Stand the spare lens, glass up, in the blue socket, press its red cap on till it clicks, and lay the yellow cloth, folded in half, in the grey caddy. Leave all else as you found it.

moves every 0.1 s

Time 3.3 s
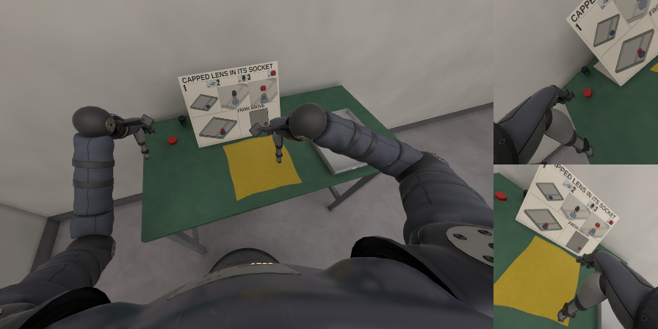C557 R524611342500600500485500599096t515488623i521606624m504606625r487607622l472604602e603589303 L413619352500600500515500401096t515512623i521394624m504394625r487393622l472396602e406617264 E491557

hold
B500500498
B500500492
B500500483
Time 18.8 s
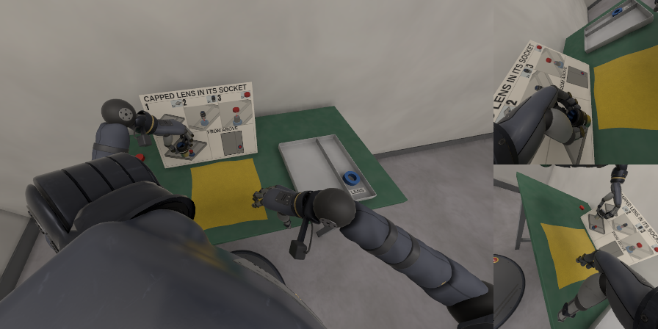C556 R519629293501600500419500559096t515488623i521606624m504606625r487607622l472604602e605600240 L444623353499600499419499441032t515478624i522432626m504431626r488438622l472436610e404614276 E536556

L554501502501503499500
L553500502501503500500
L553500503500502500500
L553501503500502499500e518507528
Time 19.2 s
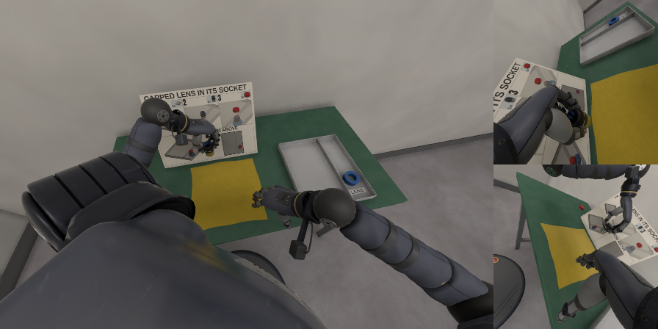C556 R519629293501600500419500559096t515488623i521606624m504606625r487607622l472604602e605600240 L468624354499600500417499445032t515478624i522432626m504431626r488438622l472436610e409616286 E536556

L554501502500503499500e522507528
L554501502500503499500t502480495i499511497e524506529
L554500502501503500500e527506529
L554501502501503500500e532506528
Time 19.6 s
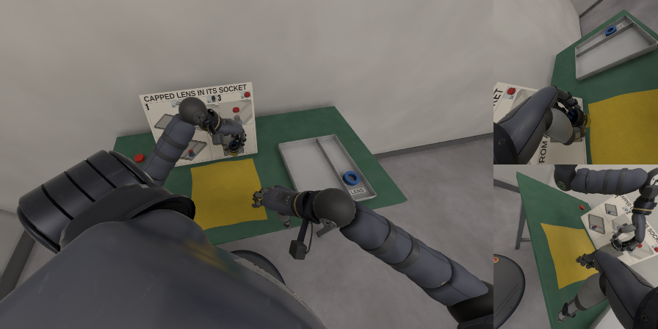C556 R519630293501600500419500559096t515488623i521606624m504606625r487607622l472604602e605600240 L489624355499600500415499448032t515478624i521432626m504431625r488438622l472436610e419619299 E536556

L554501502500503499500e535506525
R500500500 L553501501500503499500e538506522
L553502498500503499500t502479495i499512497m500509497
L554502497500502499500
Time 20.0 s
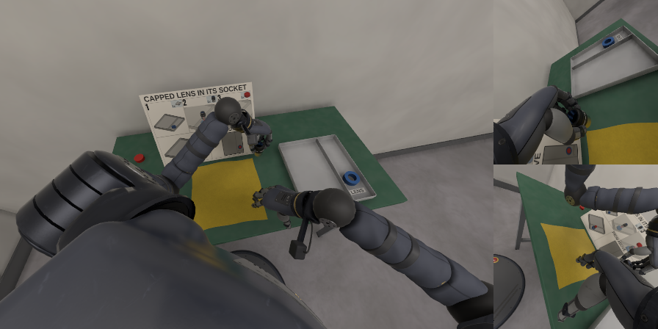C556 R519630293501600500419500559096t515488623i521606624m504606625r487607622l472604602e605600240 L515625355500600500412500452032t516478624i521432626m504431625r488438622l472436610e436621309 E536556

L554502496500502500500
L553502494500503500500
L553502493500503499500
L553503492500503499500
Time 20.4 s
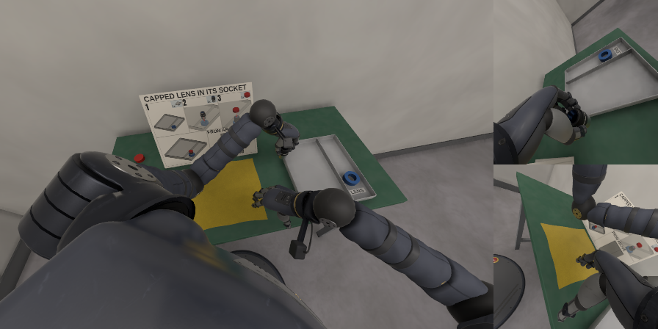C556 R519630293501600500419500559096t515488623i521606624m504606625r487607622l472604602e605600240 L536626353499600499411499455031t516478624i521431626m504431625r488438622l472436610e455621315 E536556

L552503490501503499500
L552503489501503499500
L552503489500503500500e534489509
L553503489500502500500t500480495e528481519
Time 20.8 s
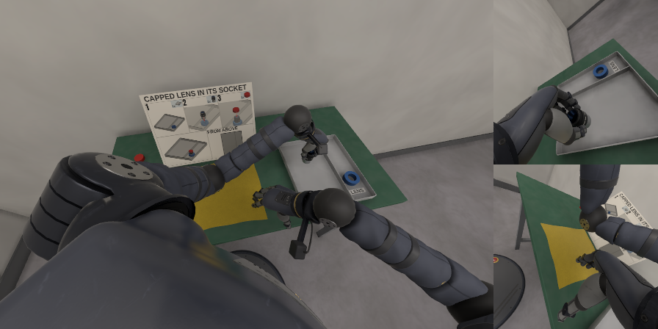C556 R519630293501600500419500559096t515488623i521606624m504606625r487607622l472604602e605600240 L562628348499600500408499460031t516478624i521431626m504431625r488438622l472436610e472618317 E536556

L552503490500502499500e525476523
L551503490500503499500e528474520
L551503490500503499500e535478508
L552503489500502499500e541483496
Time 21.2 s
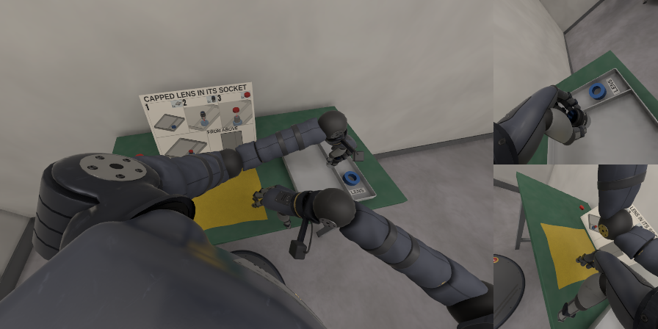C556 R519630293501600500419500559096t515488623i521606624m504606625r487607622l472604602e605600240 L585630343499600500407499464031t515478624i521432626m504431625r488438622l472436610e486608324 E536556

L553503489500502499500
L552505489500503499500e542478492
L544513490500503499500e533474498
L534522493500502499500e524476501
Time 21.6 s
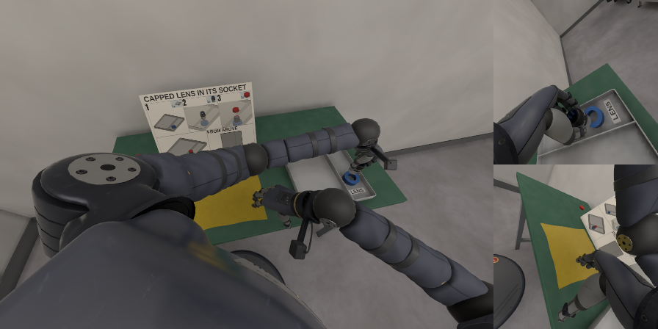C556 R519630293500600500419500559096t515488623i521606624m504606625r487607622l472604602e605600240 L606635339499600500405499468031t515478624i521432626m504431625r488438622l472436610e503598321 E536556

L519524497e513485502
L506520500e503494502
L500512501e498499502
hold
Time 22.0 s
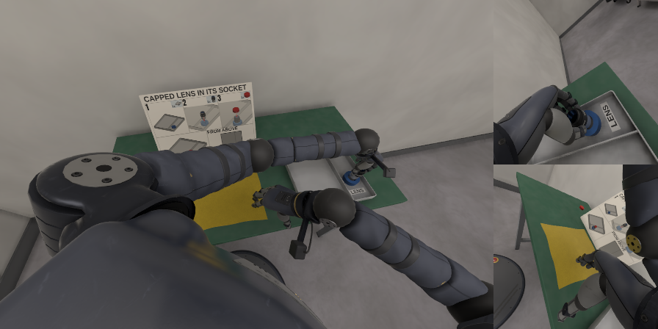C556 R519630293500600500419500559096t515488623i521606624m504606625r487607622l472604602e605600240 L610642338500600500405500468031t515478624i521432626m504431625r488438622l472436610e507594322 E536556

hold
hold
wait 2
L499499499
hold
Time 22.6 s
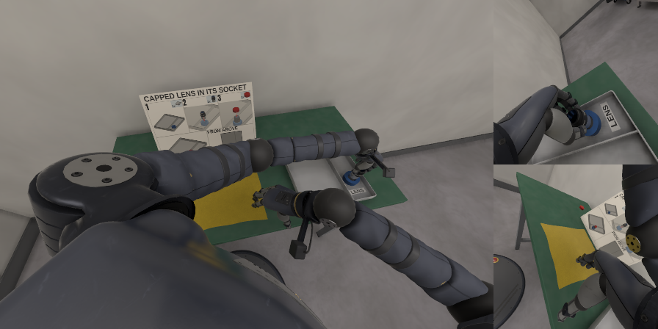C556 R519629293500600500419500559096t515488623i521606624m504606625r487607622l472604602e605600240 L609642338500600500405500468031t515478624i521432626m504431625r488438622l472436610e507594322 E536556

hold
hold
L499504500
L500508500501500500500e499500500
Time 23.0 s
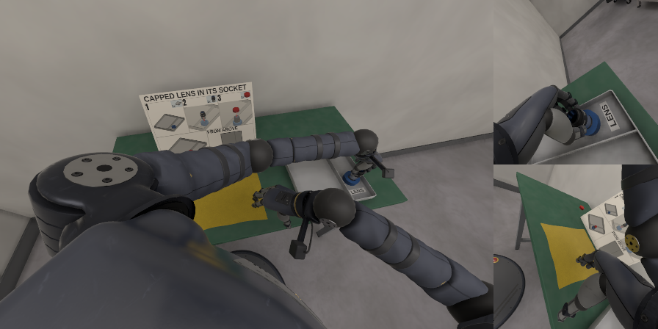C556 R519629293500600500419500559096t515488623i521606624m504606625r487607622l472604602e605600240 L609642338500600500405500468031t515478624i521432626m504431625r488438622l472436610e506594322 E536556

L500508500e499498502
L500507500e499497503
L500508500e499498501
L500509500e500499500
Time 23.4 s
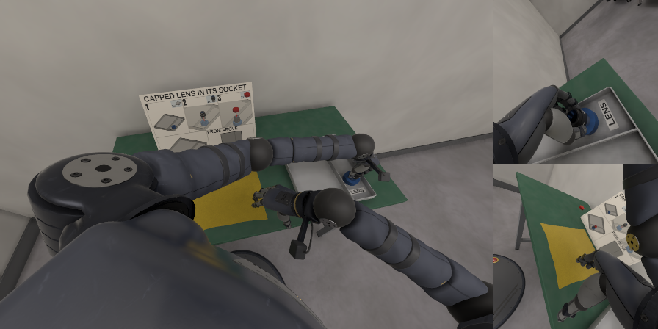C556 R519629293500600500419500559096t515488623i521606624m504606625r487607622l472604602e605600240 L609647338500600501405500468031t515478624i521432626m504431625r488438622l472436610e506593322 E536556

L500508499e500498501
L500507499e500498501
Le499499500
hold
